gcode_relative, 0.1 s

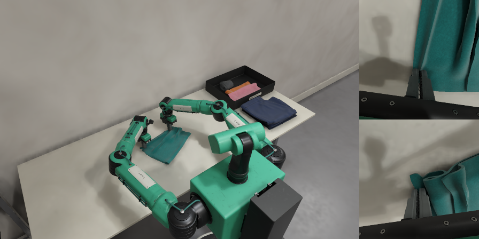R 783 -138 865, -7 -2 -100, -97 -24 7, 3. L 743 83 866, 1 1 -100, -99 -17 -1, 3. Base. Camera -321 503 2039, 63 -42 -65, -57 -82 -3

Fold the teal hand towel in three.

T1 G91 G1 X0.6 Y-0.5 Z4.0 A0.6 B-0.5 C-0.1 S0.0
T2 G91 G1 X0.3 Y-0.5 Z2.9 A0.0 B0.0 C0.0 S0.0
